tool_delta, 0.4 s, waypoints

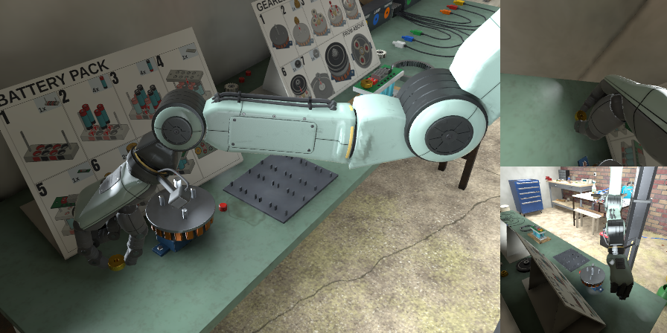R -216 580 540, 0 100 0, -99 0 -16, 10, tips 19 36 149, 21 77 150, 8 53 77, -14 51 68. Base. Camera 642, -1 60 80, 100 1 0

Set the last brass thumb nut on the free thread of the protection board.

R439372421501500515490t501510497i501491498m500500500r500500500 B500500500
